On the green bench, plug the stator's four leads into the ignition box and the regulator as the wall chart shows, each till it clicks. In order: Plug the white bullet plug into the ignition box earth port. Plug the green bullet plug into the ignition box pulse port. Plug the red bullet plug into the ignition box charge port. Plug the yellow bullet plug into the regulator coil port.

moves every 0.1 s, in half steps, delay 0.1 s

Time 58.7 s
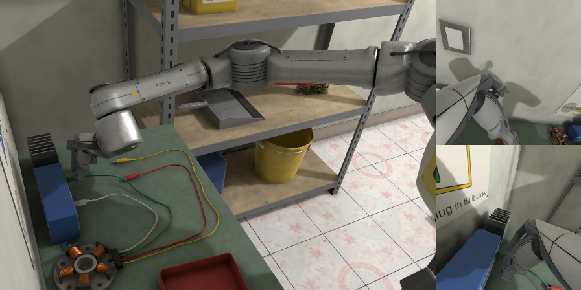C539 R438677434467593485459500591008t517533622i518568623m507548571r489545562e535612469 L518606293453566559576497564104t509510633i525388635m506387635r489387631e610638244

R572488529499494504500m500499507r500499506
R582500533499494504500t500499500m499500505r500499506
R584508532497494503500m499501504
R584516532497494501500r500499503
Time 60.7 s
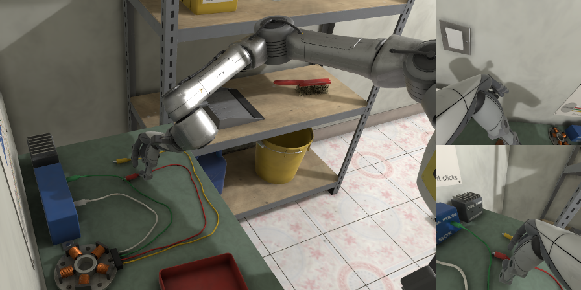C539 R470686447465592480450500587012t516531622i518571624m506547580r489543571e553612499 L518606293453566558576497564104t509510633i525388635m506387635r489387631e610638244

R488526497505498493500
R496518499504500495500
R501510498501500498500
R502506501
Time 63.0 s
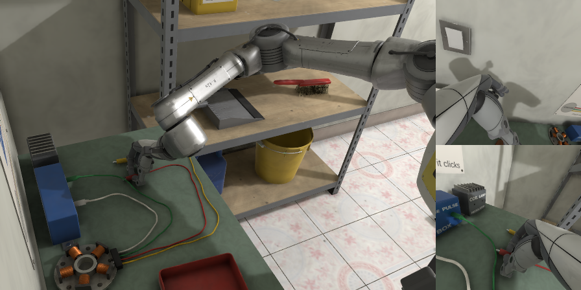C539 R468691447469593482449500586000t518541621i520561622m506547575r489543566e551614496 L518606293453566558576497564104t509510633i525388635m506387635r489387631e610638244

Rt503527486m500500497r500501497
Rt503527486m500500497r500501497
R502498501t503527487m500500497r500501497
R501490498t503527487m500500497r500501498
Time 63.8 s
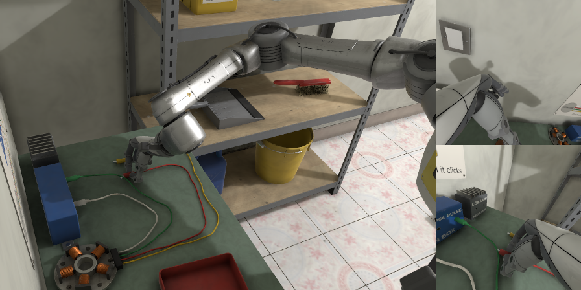C539 R466685444469593482451500587000t518541622i519562623m507548567r489546560e548612493 L518606293453566558576497564104t509510633i525388635m506387635r489387631e610638244

R456472450498508499500t501511495i502488494m500501499
R449482445498506499500t501511495
R446490448500506500500t502516494i503484492m500500501
R454496460500506500500t502519492i504482490
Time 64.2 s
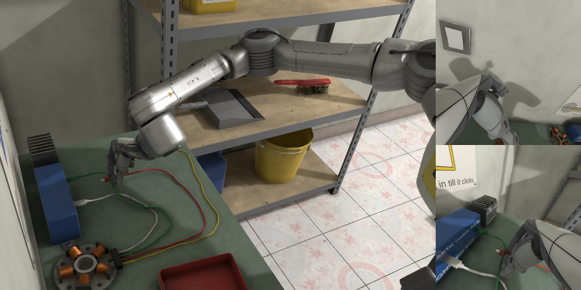C539 R455681433469594483456502590000t518540622i519562623m507549567r489546559e540613480 L518606293453566558576497564104t509510633i525388635m506387635r489387631e610638244

R466500471500506500500t502522490i504479488r500500501
R477500482499504502500t503525488i505477486
R485500490499502502500t503527486i505475483
R490500494t503527487i505476484
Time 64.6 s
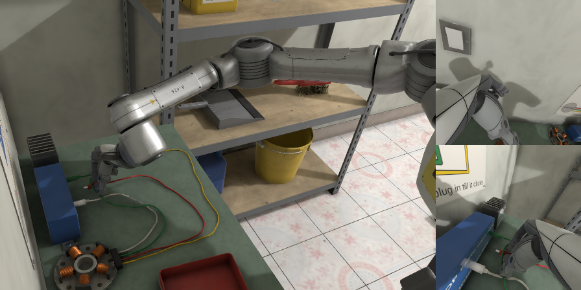C539 R448682428469594483459502591000t518541622i519561623m507549567r489547560e537614472 L518606293453566558576497564104t509510633i525388635m506387635r489387631e610638244

R495500496t502522490i504480488m500500499r500501499
R498498499t502516493i503485492m500501498r499501498
Rt501513495i502487494m500500499
Rt501514495r500499500
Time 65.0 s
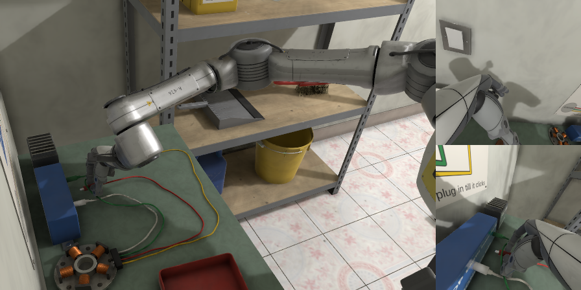C539 R447682427468593483459502591000t518541622i524561623m507549566r489547559e536614470 L518606293453566558576497564104t509510633i525388635m506387635r489387631e610638244

Rt502514494m500499501
Rt501515494r500500501
Rt502515494i503486493
R500498500t502515494m500500501
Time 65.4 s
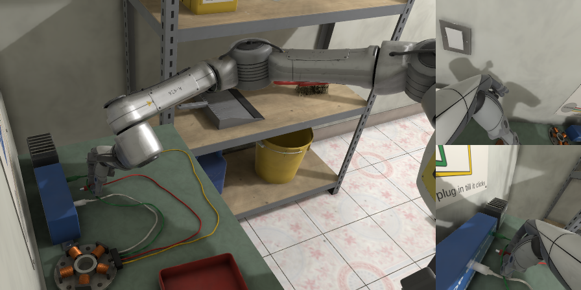C539 R447682427468593483459502591000t518541623i519562624m507548567r489547560e536614470 L518606293453566559576497564104t509510633i525388635m506387635r489387631e610638244

R491498496500504500500t502515494
R481498493500506500500t502515494
R482498491t501515494
R486498492500502500500t501515494
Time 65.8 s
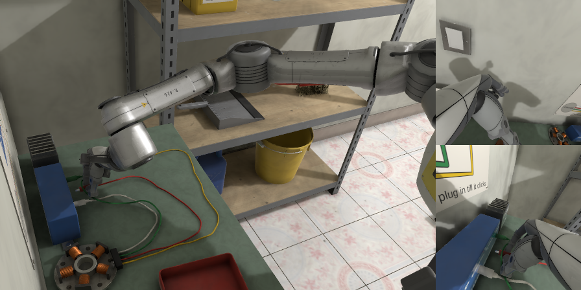C539 R444682426468594484461502592000t518541623i520561624m507548568r489547560e535614466 L518606293453566558576497564104t509510633i525388635m506387635r489387631e610638244

R490496494t501515494
R493496497t501515494
R494498498t501515494
R494498498t501515494
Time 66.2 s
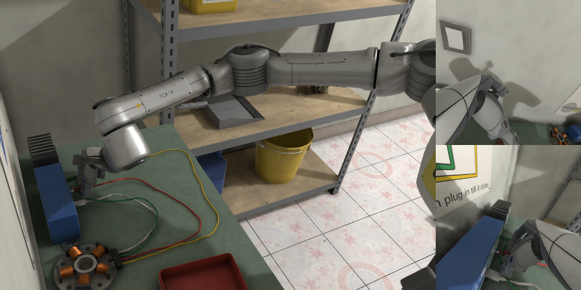C539 R442682425468594484462502592000t518541623i520562624m507548568r489547560e534614463 L518606293453566558576497564104t509510633i525388635m506387635r489387631e610638244

R495498496t501515494
R495498496t502517492i502484491
R493498495t502520491i502481489
R493496497t503523489i504479487
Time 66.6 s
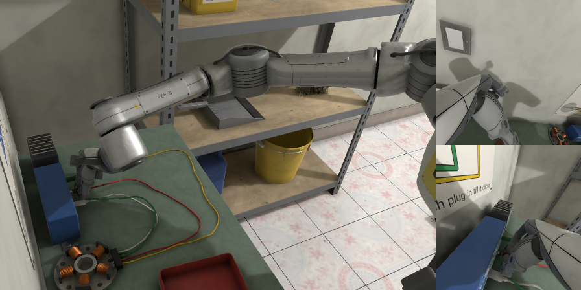C539 R441681424468594484462502592000t518541623i519561624m507548568r489547560e533614461 L518606293453566558576497564104t509510633i525388635m506387635r489387631e610638244

R493496497t503526487i505476485
R491498496t503528485i505474482
R491498496t504531483i506472480
R490498494t504531483
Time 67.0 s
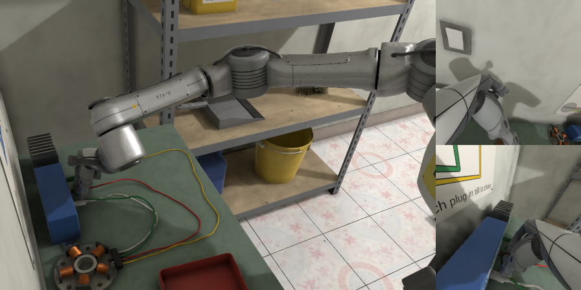C539 R440681424469594485462502592000t518540623i519561624m507548568r489547560e533614460 L519606293453566559576497564104t509510633i525388635m506387635r489387631e610638244

R490498494t504531483
R489498496t504531483
Rt504531482
R493496495t504531482
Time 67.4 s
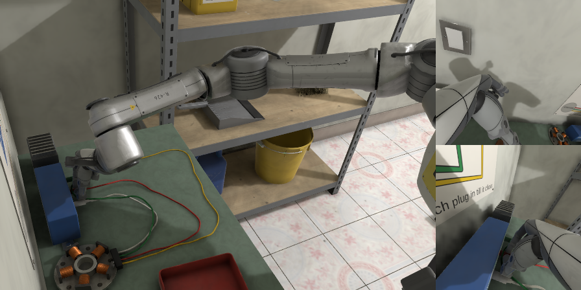C539 R439681423469594485462502592000t518541623i519561624m507548568r489547560e533614459 L518606293453566559576497564104t509510633i525388635m506387635r489387631e610638244

R491498494t504531483
Rt504531483
Rt504531483
Rt504531483
R493498497t504531483
R498498499t504531483
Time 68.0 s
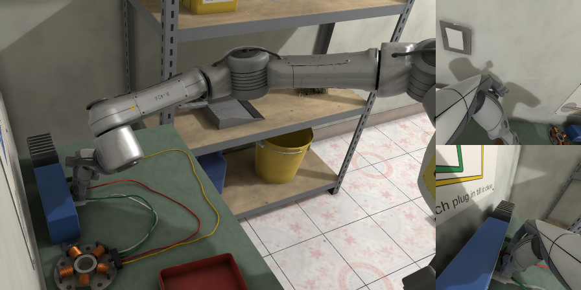C539 R439681423469594485462502592000t518541623i519561624m507548568r489547560e533614459 L518606293453566558576497564104t509510633i525388635m506387635r489387631e610638244

R504498501t504531483
R506498502t504531483
R506498502t504531483
R506498502t504531483
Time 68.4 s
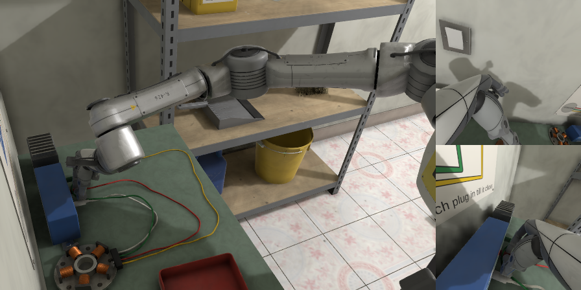C539 R439681423468593484461502592000t518541623i519561624m507548568r489547560e533614460 L518606293453566559576497565104t509510633i525388635m506387635r489387631e610638244

Rt503527486i505475484
Rt503521490i504480488m500501499
Rt503523489i504478487
Rt503524488i505477486
R504498501t502516491i503484490m500499503r500499503
R502498501t500501497i501499497m500497508r500499505
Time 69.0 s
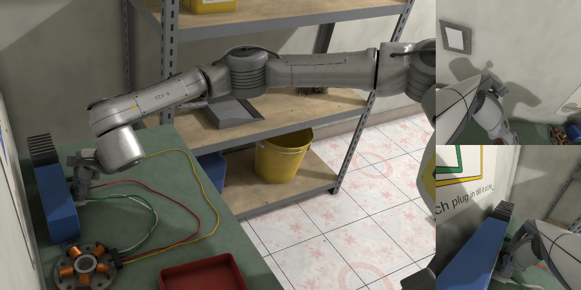C539 R440681423468594484462502592000t518541623i519561624m507549567r489547560e533614460 L518606293453566559576497564104t509510633i525388635m506387635r489387631e610638244

Rt498491499i498509499m500498512r501497509
R500496500t498489500i497510500r500499506
R503488503t498488501i497511501m500500503r500499505
R506480507t498491501i498508501m500500502r500499503e503502508
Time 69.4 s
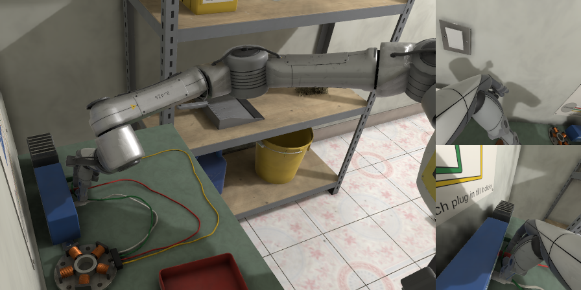C539 R440681424468594484462502592010t517532622i518570623m507547579r489545569e533613461 L518606293453566559576497564104t509510633i525388635m506387635r489387631e610638244

R514476519t499494500e506502522
R524476536499502502500e510492541
R539482554499504504500t500504499i500496499e520490564
R550490570499506504500t501513497i502488496m500500497r500500498e531496579
